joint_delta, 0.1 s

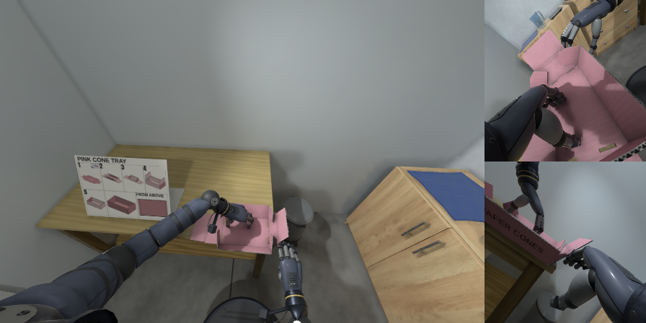R joints -25 26 -42 98 -102 -44 118, 342 -132 810, 67 4 -74, 74 4 67, 74, tips 15 1 125, 20 88 126, 4 93 126, -12 92 122, -28 94 107. L joints 26 24 -50 83 65 -60 -56, 453 47 817, 1 -1 -100, -7 100 -1, 78, tips 16 0 125, 21 -93 125, 3 -93 125, -12 -94 122, -28 -95 107. Torso joints 826. Base. Camera 129 5 1541, 72 6 -70, 8 -100 0

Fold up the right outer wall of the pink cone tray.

R491461509531517520431502t500500500i501505500m500500500r500500500l500500500 L499495497478507502481501t495499500i500501500m501497501r500500500 T499 B500500500
